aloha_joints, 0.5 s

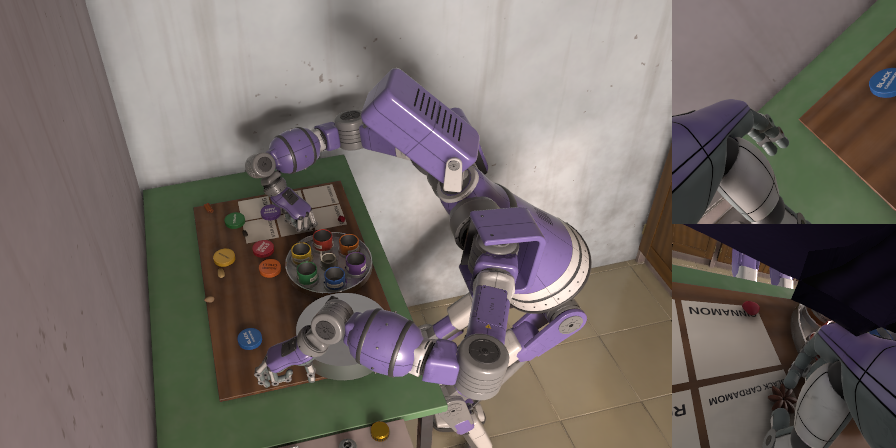R joints 102 56 -71 83 113 -103 -107, 457 -282 10, 0 0 -100, -72 69 0, 14, tips 18 25 106, 18 64 108, 6 44 67, -10 41 60. L joints 128 71 -89 107 76 -62 30, 559 301 117, 0 0 -100, -99 17 0, 79, tips 15 1 125, 24 -93 126, 6 -94 126, -10 -40 66. Torso joints 328. Base. Camera 572 1262 1396, -10 -74 -67, -98 18 -5
[2.241, 1.243, -1.555, 1.867, 1.330, -1.087, 0.516, 0.82, 0.015, 0.001, 0.125, 0.024, -0.093, 0.126, 0.006, -0.094, 0.126, -0.010, -0.040, 0.066, 1.779, 0.984, -1.231, 1.449, 1.978, -1.796, -1.874, 0.15, 0.018, 0.025, 0.106, 0.018, 0.064, 0.108, 0.006, 0.044, 0.067, -0.010, 0.041, 0.060, 0.328, 0.000, 0.000, 0.000]

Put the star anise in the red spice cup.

[2.244, 1.244, -1.553, 1.867, 1.332, -1.090, 0.515, 0.83, 0.015, 0.001, 0.125, 0.024, -0.093, 0.126, 0.006, -0.094, 0.126, -0.010, -0.040, 0.066, 1.870, 1.052, -1.205, 1.646, 2.091, -1.730, -1.565, 0.11, 0.017, 0.027, 0.106, 0.018, 0.059, 0.107, 0.006, 0.044, 0.064, -0.010, 0.042, 0.058, 0.327, 0.000, 0.000, 0.000]
